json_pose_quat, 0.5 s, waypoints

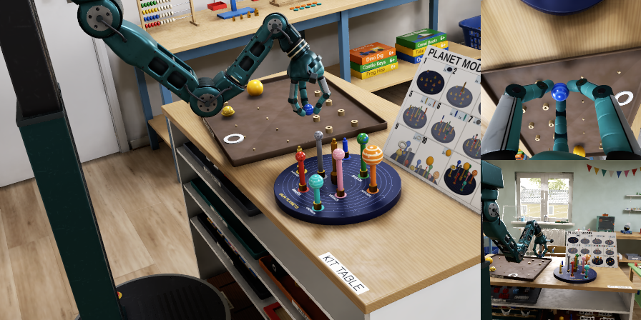R 556 -114 104, -1 1 -100, -77 64 1, 26, tips 0 -22 152, 17 10 152, -18 11 152. Base. Camera -9 -1519 755, 22 86 -46, 94 -31 -12
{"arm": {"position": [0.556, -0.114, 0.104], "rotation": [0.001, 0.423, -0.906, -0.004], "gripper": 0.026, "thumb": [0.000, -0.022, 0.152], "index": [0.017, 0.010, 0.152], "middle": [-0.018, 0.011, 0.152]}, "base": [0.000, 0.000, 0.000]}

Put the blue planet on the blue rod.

{"arm": {"position": [0.576, -0.233, 0.119], "rotation": [0.001, 0.322, -0.947, -0.001], "gripper": 0.011, "thumb": [0.000, -0.015, 0.149], "index": [0.008, 0.004, 0.148], "middle": [-0.009, 0.003, 0.147]}}
